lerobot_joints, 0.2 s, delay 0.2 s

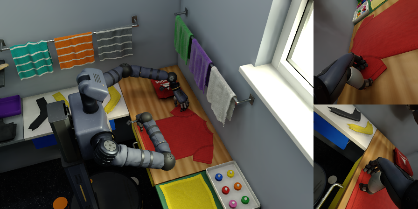R joints 63 12 -89 110 -121 58 -172, 331 140 816, 0 0 -100, 1 100 0, 40, tips 15 19 125, 21 74 126, 4 75 125, -12 75 122, -28 76 109. L joints 72 41 -81 65 109 -57 -57, 630 213 821, 0 0 -100, -34 94 0, 40, tips 15 -20 125, 21 -74 125, 4 -74 125, -12 -75 122, -27 -77 109. Torso joints 645. Base. Camera 30 -1132 2397, 21 65 -73, 95 -32 -1
{"right_j1.pos": 63.0, "right_j2.pos": 12.1, "right_j3.pos": -89.0, "right_j4.pos": 109.6, "right_j5.pos": -121.1, "right_j6.pos": 57.6, "right_j7.pos": -172.2, "right_grip.pos": 42, "right_thumb_x.pos": 15.0, "right_thumb_y.pos": 19.3, "right_thumb_z.pos": 124.7, "right_index_x.pos": 21.0, "right_index_y.pos": 74.3, "right_index_z.pos": 125.6, "right_middle_x.pos": 4.1, "right_middle_y.pos": 74.6, "right_middle_z.pos": 124.9, "right_ring_x.pos": -12.4, "right_ring_y.pos": 74.8, "right_ring_z.pos": 121.8, "right_little_x.pos": -27.9, "right_little_y.pos": 76.4, "right_little_z.pos": 108.9, "left_j1.pos": 72.0, "left_j2.pos": 40.5, "left_j3.pos": -81.5, "left_j4.pos": 65.2, "left_j5.pos": 109.5, "left_j6.pos": -57.5, "left_j7.pos": -56.8, "left_grip.pos": 41, "left_thumb_x.pos": 15.1, "left_thumb_y.pos": -19.6, "left_thumb_z.pos": 124.5, "left_index_x.pos": 20.9, "left_index_y.pos": -74.4, "left_index_z.pos": 125.2, "left_middle_x.pos": 4.1, "left_middle_y.pos": -74.4, "left_middle_z.pos": 125.3, "left_ring_x.pos": -12.4, "left_ring_y.pos": -74.9, "left_ring_z.pos": 121.7, "left_little_x.pos": -27.4, "left_little_y.pos": -77.0, "left_little_z.pos": 109.3, "t1.pos": 645.1, "forward.pos": 0.0, "left.pos": 0.0, "turn_left.pos": 0.0}

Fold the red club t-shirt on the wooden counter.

{"right_j1.pos": 62.7, "right_j2.pos": 12.3, "right_j3.pos": -89.3, "right_j4.pos": 109.3, "right_j5.pos": -121.4, "right_j6.pos": 57.2, "right_j7.pos": -172.5, "right_grip.pos": 41, "right_thumb_x.pos": 14.5, "right_thumb_y.pos": 19.1, "right_thumb_z.pos": 124.4, "right_index_x.pos": 20.9, "right_index_y.pos": 74.1, "right_index_z.pos": 124.9, "right_middle_x.pos": 4.1, "right_middle_y.pos": 75.0, "right_middle_z.pos": 124.9, "right_ring_x.pos": -12.5, "right_ring_y.pos": 74.6, "right_ring_z.pos": 121.7, "right_little_x.pos": -27.9, "right_little_y.pos": 76.4, "right_little_z.pos": 108.8, "left_j1.pos": 71.8, "left_j2.pos": 40.4, "left_j3.pos": -81.5, "left_j4.pos": 65.0, "left_j5.pos": 109.5, "left_j6.pos": -57.3, "left_j7.pos": -57.0, "left_grip.pos": 42, "left_thumb_x.pos": 15.3, "left_thumb_y.pos": -19.2, "left_thumb_z.pos": 124.5, "left_index_x.pos": 20.9, "left_index_y.pos": -74.1, "left_index_z.pos": 125.3, "left_middle_x.pos": 4.1, "left_middle_y.pos": -74.5, "left_middle_z.pos": 125.4, "left_ring_x.pos": -12.4, "left_ring_y.pos": -74.8, "left_ring_z.pos": 121.7, "left_little_x.pos": -27.3, "left_little_y.pos": -77.0, "left_little_z.pos": 109.4, "t1.pos": 644.8, "forward.pos": 0.0, "left.pos": 0.0, "turn_left.pos": 0.0}
